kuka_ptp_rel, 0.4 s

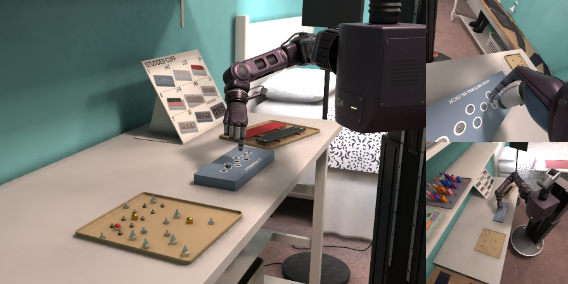R joints 102 107 -119 129 109 -56 -62, 269 -291 80, 1 1 -100, 30 95 1, 0, tips 13 32 104, 14 46 106, 5 37 59, -8 35 53, -18 34 47. Torso joints 633. Base. Camera 695 994 475, -25 -93 -27, -97 26 0

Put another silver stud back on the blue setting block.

PTP_REL {A1 -1.28, A2 4.60, A3 -1.54, A4 -1.87, A5 0.61, A6 -1.07, A7 -7.17}
